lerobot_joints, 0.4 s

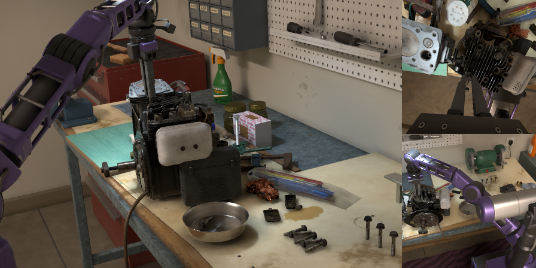R joints -34 56 30 29 -25 94 -137, 519 451 264, 4 5 -100, 10 -99 -5, 12. Torso joints 117. Camera 34 -1009 663, 37 87 -32, 91 -41 -7
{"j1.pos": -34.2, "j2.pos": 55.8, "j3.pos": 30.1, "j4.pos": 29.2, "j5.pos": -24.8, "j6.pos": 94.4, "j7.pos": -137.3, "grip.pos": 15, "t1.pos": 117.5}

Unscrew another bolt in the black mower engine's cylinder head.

{"j1.pos": -35.6, "j2.pos": 55.1, "j3.pos": 24.1, "j4.pos": 29.2, "j5.pos": -19.5, "j6.pos": 93.8, "j7.pos": -90.6, "grip.pos": 34, "t1.pos": 117.5}
